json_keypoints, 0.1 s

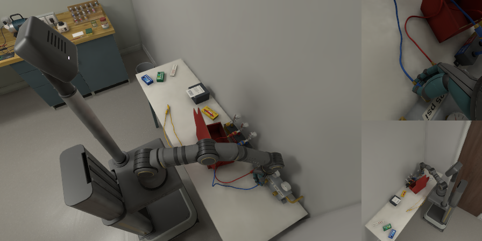R 538 -261 46, 0 -58 -81, -4 81 -58, 7, tips 17 31 104, 23 49 106, 8 51 106. Base. Camera 86 -365 1042, 22 54 -82, 89 -45 -6
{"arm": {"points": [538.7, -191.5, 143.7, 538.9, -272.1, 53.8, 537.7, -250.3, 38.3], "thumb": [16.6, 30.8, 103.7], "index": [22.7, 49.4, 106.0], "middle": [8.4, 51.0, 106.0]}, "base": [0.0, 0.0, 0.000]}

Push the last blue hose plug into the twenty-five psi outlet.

{"arm": {"points": [542.9, -190.2, 145.1, 544.3, -268.3, 53.5, 543.6, -252.1, 41.8], "thumb": [15.9, 51.0, 94.8], "index": [17.2, 35.1, 100.2], "middle": [4.9, 37.2, 99.3]}, "base": [0.2, 0.0, 0.000]}
